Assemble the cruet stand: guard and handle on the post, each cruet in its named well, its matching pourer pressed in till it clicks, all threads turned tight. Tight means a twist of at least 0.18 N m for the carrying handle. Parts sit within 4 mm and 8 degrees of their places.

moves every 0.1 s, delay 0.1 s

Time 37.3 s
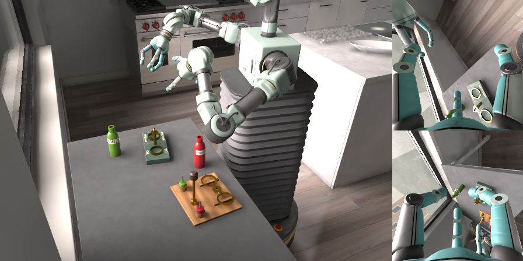C533 R446652621449569449586535462049t500468647i528516646m472516646e494619719 L485651588463562569592538515142t500582647i571459647m429459647e524659497

R503497492e498498498
R503498495499499503500e498500497
hold
hold
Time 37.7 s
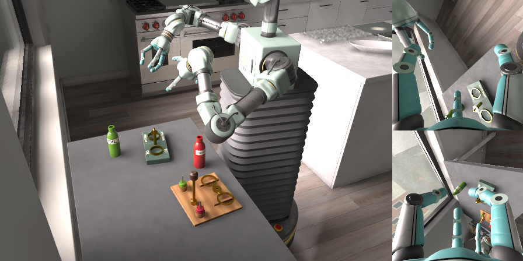C533 R446652619448567447585537463049t500468647i528516646m472516646e494619718 L485651588463562569592538515142t500582647i571459647m429459647e524659497

R501498500500500500500
hold
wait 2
L504501491499499498500
L507504481498497495500t500496500i496502500m504502500
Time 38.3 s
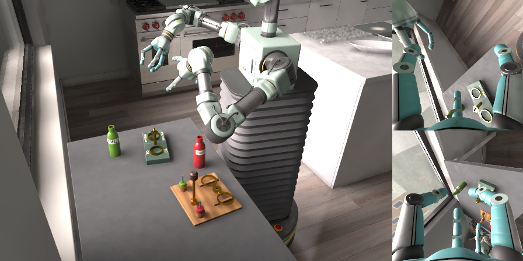C533 R446652619448567447585537463049t500468647i528516646m472516646e494619718 L485651588463562569592538515142t500582647i571459647m429459647e524659497

L512508467497494491500t500488500i489506500m511506500
L515512457496492488500t500488500
L518515447495491486500t500490500i491506500m509506500
L520516442494490485500t500493500i491506500m509506500
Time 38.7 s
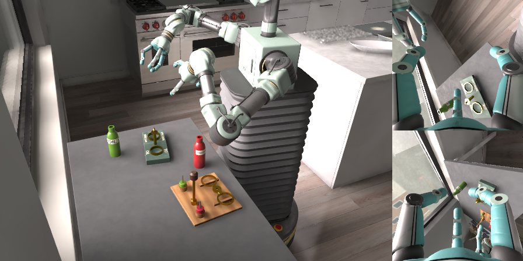C533 R446652619448567447585537463049t500468647i528516646m472516646e494619718 L489655577466568564594528520125t500571647i561465647m439465647e533658488

L521517439493489485500t500495500i490506500m510506500e544491466
L521517438492488485500t500495500i490505500m510505500e545490469
L521518438492487485500t500494500i490505500m510505500e546489472
L520518438492487485500t500493500i490506500m510506500
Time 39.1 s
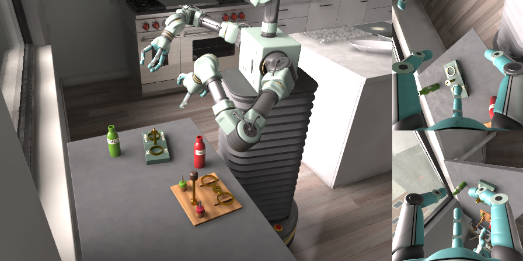C533 R446652619448567447585537463049t500468647i528516646m472516646e494619718 L496661557471578555594514530103t500563647i550471647m450471647e549654477

L520518439492486486500t500492500i490506500m510506500
L521518439491486486500t500492500i490506500m510506500
L521518439491486487500t500491500i490506500m510506500
L521519439491486487500t500491500i490506500m510506500
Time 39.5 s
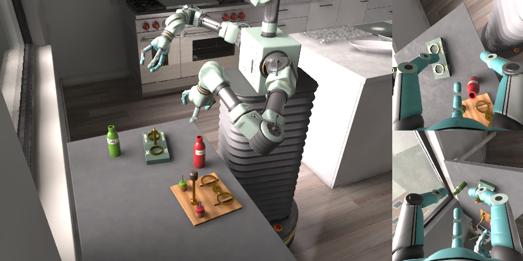C533 R446651619448567447585537463049t500468647i528516646m472516646e494619718 L503668535477587543589502545080t500554647i539478647m461478647e566649470

L520521439491485488500t500492500i495503500m505503500
L520524441490485488500t500489500i495503500m505503500
L519526442490485489500t500488500i496502500m504502500
L520528443490485489500t500491500i499501500m501501500
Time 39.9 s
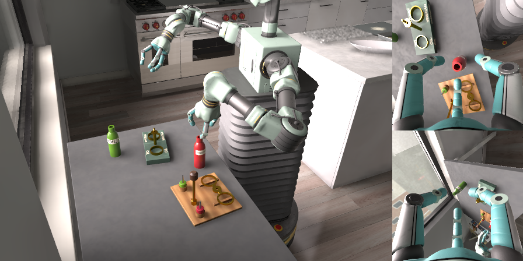C533 R446651619448567447585537463049t500468647i528516646m472516646e494619718 L509674517483593532582495558063t500545647i532482647m468482647e577644467

L520529443489484490500t500491498i487508496m513508496
L519529443489484491500t500496500i499500500m501500500
L519529445489484491500t500491498i490506497m510506497
L518528447489485492500t500500501i505497501m495497501
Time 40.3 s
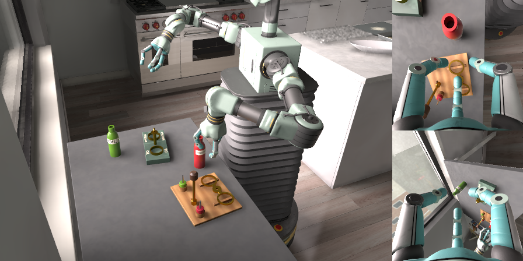C533 R446651619448567447585537463049t500468647i528516646m472516646e494619718 L515685497490598519569493572042t500533646i524487645m476487645e588640466

L516528453490486493500
L514527460491488494500
L510527472492490496500i503498501m497498501
L507526483493492497500
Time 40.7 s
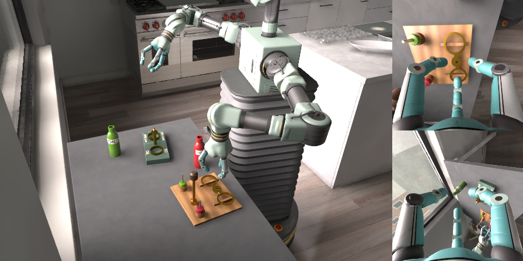C533 R446651619448567447585537463049t500468647i528516646m472516646e494619718 L522696479497600506554496584048t500533647i528484646m472484646e593638466

L504522492495495498500
L502516497497497499500
L501510500
L501504501499499500500
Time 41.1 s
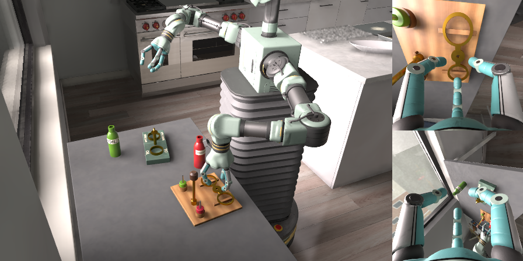C533 R446652619448567447585537463049t500468647i528516646m472516646e494619718 L523703475500600500549500587050t500533647i529483647m471483647e593640466

hold
L501499501
hold
hold
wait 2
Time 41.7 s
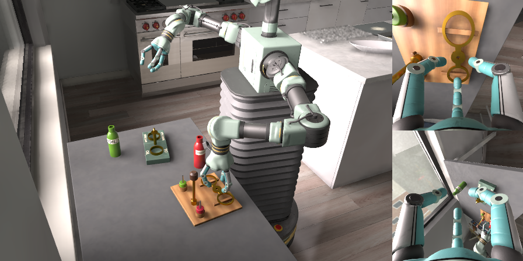C533 R446651619448567447585537463049t500468647i528516646m472516646e494619718 L523704475500600500548500587050t500533647i529483647m471483647e593640466

L502497502
hold
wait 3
L501504502
L501510503
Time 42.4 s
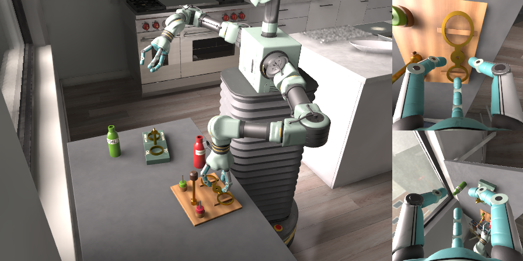C533 R446651619448567447585537463049t500468647i528516646m472516646e494619718 L523704475500600500548500587050t500533647i529483647m471483647e593640466

L501516503
L501518503
L501516502
L501512501
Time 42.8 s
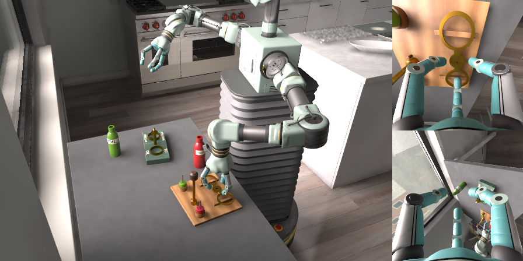C533 R446652619448567447585537463049t500468647i528516646m472516646e494619718 L523710476500600500549500587050t500533647i529483647m471483647e592641466

L501506501500500500500
hold
L501499501
Lt500495500i496502500m504502500
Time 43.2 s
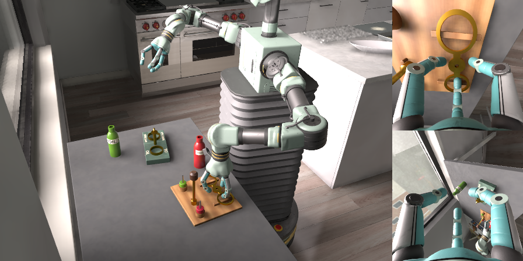C533 R446651619448567447585537463049t500468647i528516646m472516646e494619718 L523712476500600500548500587050t500533647i529483647m471483647e592642466

Lt500488500i490506500m510506500
Lt500496499i496502499m504502499
Lt500497500i498501500m502501500
Lt500497499i497502499m503502499
Lt500491498i491505497m509505497
